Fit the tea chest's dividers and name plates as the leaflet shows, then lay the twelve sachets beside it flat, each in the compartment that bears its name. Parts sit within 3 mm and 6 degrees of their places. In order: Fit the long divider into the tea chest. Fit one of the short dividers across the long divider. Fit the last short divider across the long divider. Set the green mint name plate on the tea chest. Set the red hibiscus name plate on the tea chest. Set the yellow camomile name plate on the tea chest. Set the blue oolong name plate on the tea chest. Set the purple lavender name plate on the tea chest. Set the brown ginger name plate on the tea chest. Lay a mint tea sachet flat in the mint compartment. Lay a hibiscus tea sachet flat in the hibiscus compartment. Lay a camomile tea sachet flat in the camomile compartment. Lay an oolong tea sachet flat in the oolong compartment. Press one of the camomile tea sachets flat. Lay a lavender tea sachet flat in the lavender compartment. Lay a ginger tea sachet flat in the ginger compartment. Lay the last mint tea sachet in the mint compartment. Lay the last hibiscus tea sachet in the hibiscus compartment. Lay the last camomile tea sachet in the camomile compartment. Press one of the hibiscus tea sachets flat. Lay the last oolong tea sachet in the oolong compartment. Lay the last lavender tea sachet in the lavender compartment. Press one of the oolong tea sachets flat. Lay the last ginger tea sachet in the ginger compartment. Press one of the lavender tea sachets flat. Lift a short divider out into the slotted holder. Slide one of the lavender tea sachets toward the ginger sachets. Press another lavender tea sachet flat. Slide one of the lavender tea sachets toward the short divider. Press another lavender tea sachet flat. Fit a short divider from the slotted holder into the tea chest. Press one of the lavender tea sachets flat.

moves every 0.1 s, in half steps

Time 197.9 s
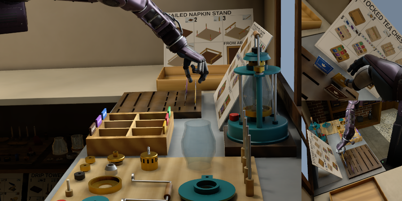C514 R535583650498600500599502490018t513524604i520555606m505554606r492534555l482532550e476504605

hold
hold
R499512498
R499526498t500505500i500494500m500494500
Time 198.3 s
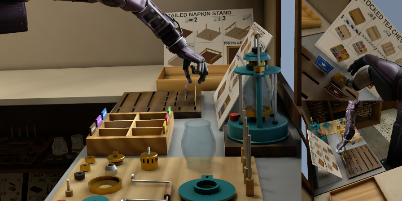C514 R534584650498600500599502489018t513524604i520555606m505554606r492534555l482532550e476505605

R499534498499498498500
R500532500i500494499m500494499
R498520501t500504500i500493499m500494499
Rt500504500i500494500m500494500
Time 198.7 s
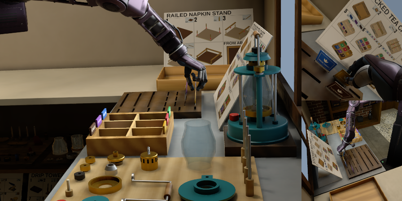C514 R535589650498600500600502490004t513530605i520547605m505546605r492534555l482532550e476508607

Rt500504500
Rt500505500i500496500m500496500
Rt500504499i499498499m500499499
R497498499t501508497i499497498m499497497r500500498l500501498
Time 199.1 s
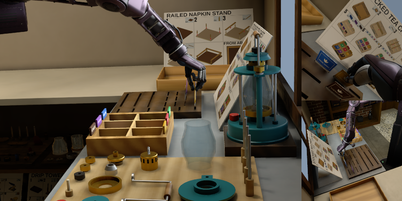C514 R535589650499600500600501490000t513531605i520544606m506544606r492534555l482532550e476508607

R497484499l501500498
R497466499t501510497i499495499m499494498r500500498
R497446499i499494499r500500498l501500498
R494436494r500500498e493462474
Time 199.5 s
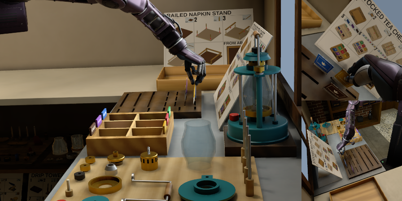C514 R535584650499600500600501490000t513532605i520544606m505543606r492534553l483532547e476506605

R485422476501500502500
R474416455r499500498l500500498
R462426429501502502500
R453446412499502503500
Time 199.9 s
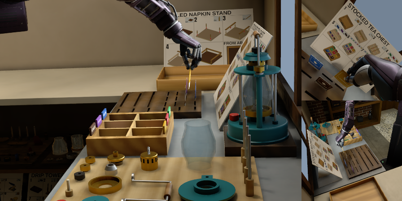C514 R530568640498600500599502490000t513532605i520543606m505543606r491534550l482533545e471498593

R448470400500502504500t500510497r500501498l500501499
R446486397500500504500
R444496395500500504500
R446500397
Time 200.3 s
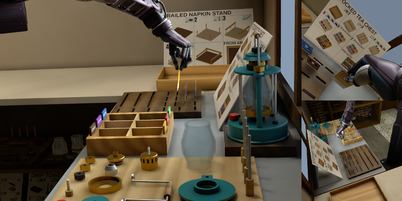C514 R520566620495600501599505490000t512532605i520543606m505543606r492535549l482534544e457499575

R446500397499500503500
R444502395499500503500
R444502395500502504500e405518445
R444502395500502504500e402524451
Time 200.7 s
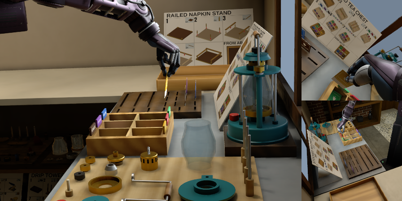C514 R510566600494600501599506489000t512532605i520543606m505543606r492535549l482534544e440501563

R446502397
R446502397500500504500
R447502396
R448502398498500504500
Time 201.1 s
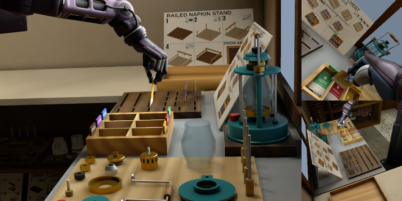C514 R501567583492600502599509489000t512532605i520543606m505543606r492535549l482534544e422504556

R449508402498502504500e428504487
R452514407
R456528417
R463536428499500503500
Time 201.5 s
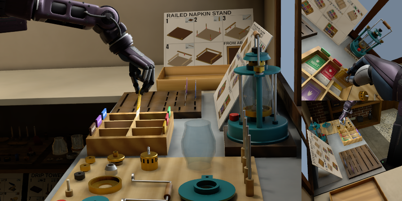C514 R491570563490599501599510488000t512532605i520543606m505543606r492535549l482534544e410505554

R473544451
R485540474
R496528493
R500512500500500500500
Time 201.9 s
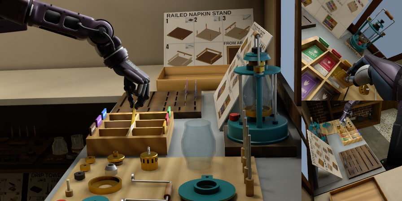C514 R488577557489599501599511488000t512532605i520543606m505543606r492535549l482534544e408505554

hold
hold
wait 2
R500498504
R503498505
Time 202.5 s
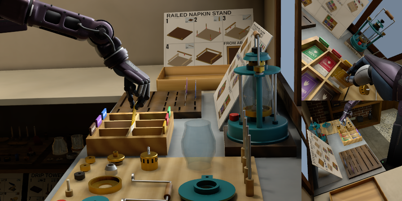C514 R488577557489599501599511488000t512532605i520543606m505543606r492535549l482534544e408505554

R503500505
hold
R500500504
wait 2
R499496503501498497500
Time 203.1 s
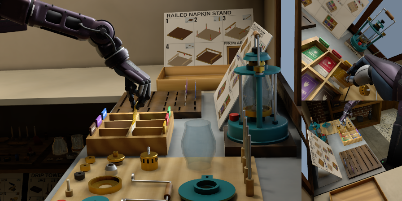C514 R489577558489599501599511488000t512532605i520543606m505543606r492535549l482534544e409505554

R498496504502498496500
R500506504502498496500e496512500
R502522503
R506536501
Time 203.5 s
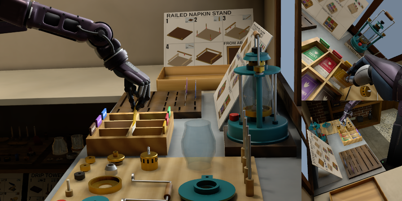C514 R489578558491600503599509489000t512532605i520543606m505543606r492535549l482534544e408507554

R507542503
R505538504
R499530503
R499516503
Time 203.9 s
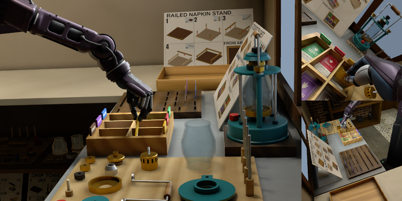C514 R489586558491600503599509490000t512532605i520543606m505543606r492535549l482534544e411508554

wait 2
R499500503
hold
R499502503
R499504503
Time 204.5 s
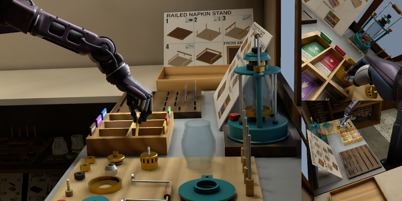C514 R489587558491600502599509490000t512532605i520543606m505543606r492535549l482534544e411509554

R499504503
hold
R501500502t500505499i499497499m500498499
R502500503t501500500i500501500m500499500
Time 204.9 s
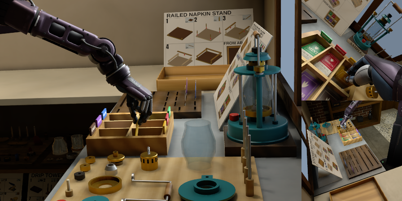C514 R489587558491600502599509490000t512532605i520543606m505543606r492535549l482534544e412509554

Rt500498500i500502500m500502500
Rt500496499i500505500m500504499
Rt500491499i501514500m500512499r500500502l500500501
Ri500510499r500499504
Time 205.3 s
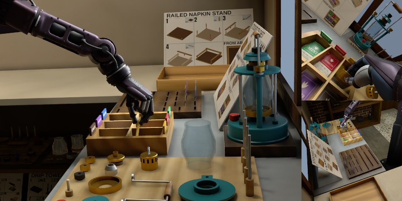C514 R490588558491600502599509490009t513527605i520549606m505548605r492535549l482534544e412509554

Rt500496500m500507500l500499504
Ri499501500r500500503
R499498503m501500500r500500503
R501494502t500501500r500500502
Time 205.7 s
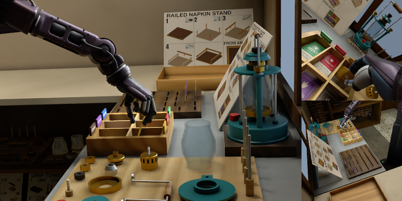C514 R490588558491600503599509490020t513523605i520555605m505555605r492534553l482533548e412509554

R501488502t500504500i500499500m500499500r500500502l500500502
R501482502t501508498i500496499m500497499r500500499l501500500
R499478503t500502500i500498500m500499500r500500501l500500501
R499476503t500505499i500496499m500497499r500500499
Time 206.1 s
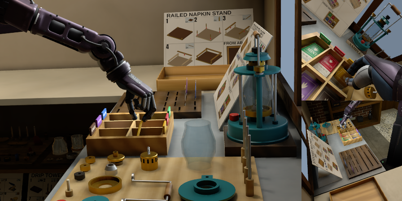C514 R490585557491600502599509490012t513528604i520553605m505553605r492534554l482533549e411508554

R501476509496496500500t499501501i500497500m500497501r500500501l500500501
R504476517489488498500t500502500i500498500m500499500e497498499
R507484526482478497500t500500501i500499500m500498500e503500501
R511492531477472498500t500504499i500498499m500498499
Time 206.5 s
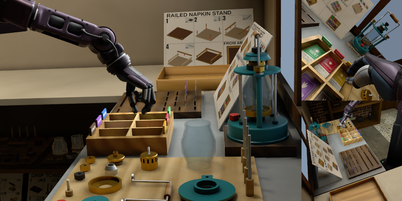C514 R490581559492600496600508496009t513530604i520550605m505551605r492534555l482533550e410507554

R513502535476470499500t500499500i500499500m500499500
R513508535476470499500t500499500
R512514533476470499500
R510516534473468498500
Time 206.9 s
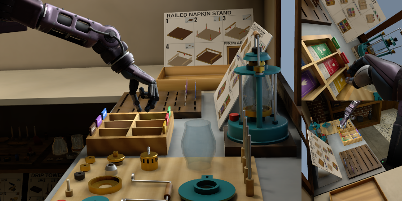C514 R493582565495598479599508514008t513529604i520549605m505550605r492534555l482533550e414507554

R510520534473468498500
R510528534475468497500
R508534528480474499500
R505538518487484499500
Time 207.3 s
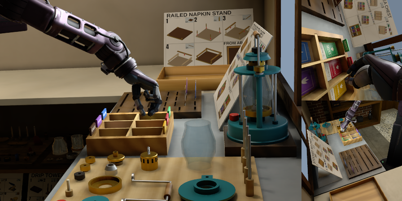C514 R495587570503593463594510532008t513529604i520549605m505550605r492534555l482533550e420508556

R504540509
R502548506496496500500e534502509
R500546504e555490515
R500542504e567474519
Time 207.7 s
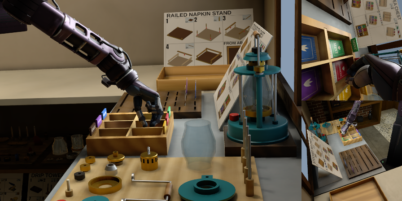C514 R495595571504591459593511536008t513529604i520549605m505550605r492534555l482533550e426508557

R500530504498498501500e554476517
R499516506e536486512
Re509496503
hold
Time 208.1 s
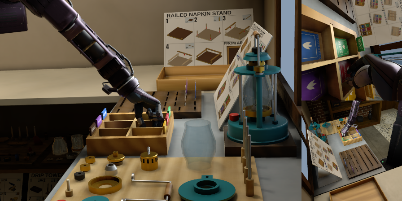C514 R495599571504591459592512536008t513529604i520549605m505550605r492534555l482533550e434505560

hold
hold
R500504500
R500510500
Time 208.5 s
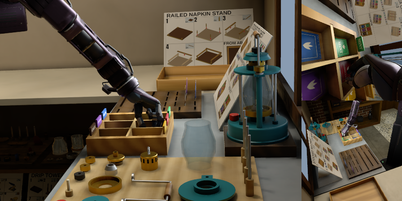C514 R495599571504591459592512536008t513529604i520549605m505550605r492534555l482533550e433505560

hold
R499504503
R497502502500500500500i501502501
R494502502e506492501
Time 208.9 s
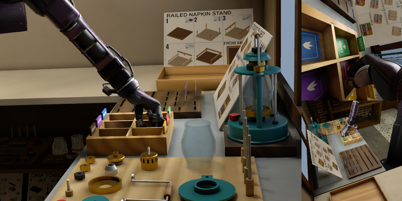C514 R496600571505591459592512537007t513529604i519547605m505550605r492534555l482533550e435505560

R492502503i501503501e509494503
R493502504i501504501e509494503
R496502505e507496503
R496502505e507500503
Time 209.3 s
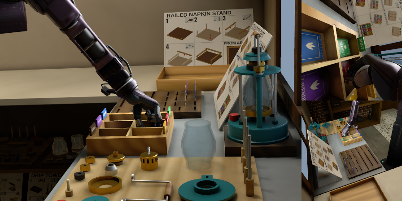C514 R495600572505591459592512536007t513529604i519547605m505550605r492534555l482533550e436503561

Ri502505502e503496501
hold
R497494502i502506502
R497484502
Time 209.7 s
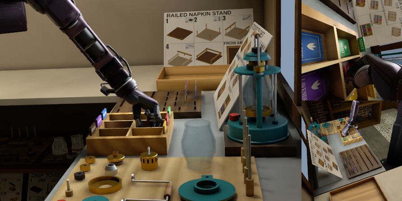C514 R494600572505591459592512537008t513529604i520548605m505550605r492534555l482533550e436503561

R498470501i501506501e485486491
R501458502i499500500e482480490
R499454503i499497499e481474489
R499456503i499496499e476480489
